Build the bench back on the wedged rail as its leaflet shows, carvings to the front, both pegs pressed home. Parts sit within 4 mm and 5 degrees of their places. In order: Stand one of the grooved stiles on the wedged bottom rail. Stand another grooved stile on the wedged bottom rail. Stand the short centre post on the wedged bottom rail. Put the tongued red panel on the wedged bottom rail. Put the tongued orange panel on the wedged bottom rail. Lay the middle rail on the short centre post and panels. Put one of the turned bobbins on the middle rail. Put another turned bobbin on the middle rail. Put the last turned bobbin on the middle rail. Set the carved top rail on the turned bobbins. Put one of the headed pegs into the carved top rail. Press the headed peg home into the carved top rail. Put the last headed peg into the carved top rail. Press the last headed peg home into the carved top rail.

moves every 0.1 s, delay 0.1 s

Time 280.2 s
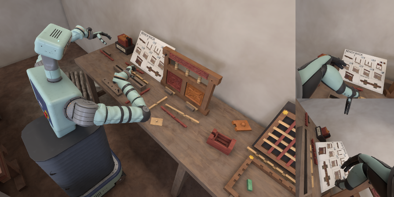C546 R473702506543580542508450586032t513517605i520562605m505562605e493691405 L425666560579557480476500403069t512502605i520420606m505419605e317671532

R462522496482498517500
R461522496482498518500
R462521496483498517500
R466519496484498516500
R476513497489498512500
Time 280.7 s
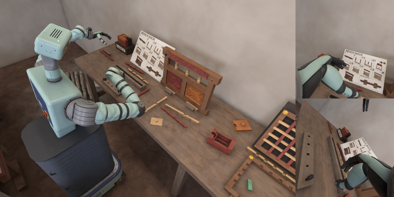C546 R451716503512598513516486598032t513517605i520562605m505562605e485694416 L425666560579557480476500403069t512502605i520420606m505419605e317671532

R486507498494499507500
R493503498497500503500
R497500498499500501500
hold
hold
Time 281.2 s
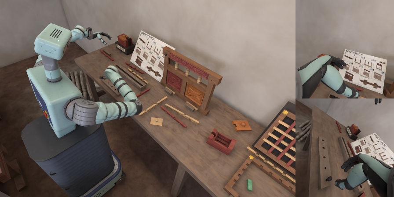C546 R443721502500600500515500599032t513517605i520562605m505562605e481695419 L425666560579557480476500403069t512502605i520420606m505419605e317671532

R500502499
R500507499t500502500i500497500m500497500
R500514499t500505499i500498500m500498499
R499520500t500502500i500498500m500498500
R499523500
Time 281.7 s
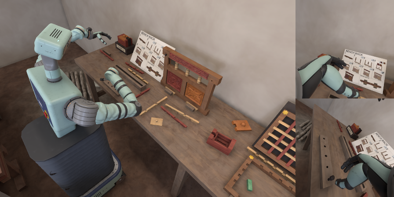C546 R443726502500600500515500599027t513520604i520560605m505560605e481697418 L425666560579557480476500403069t512502605i520420606m505419605e317671532

R500522499
R500517499
R499512499500500500500
R499507499
R500503499
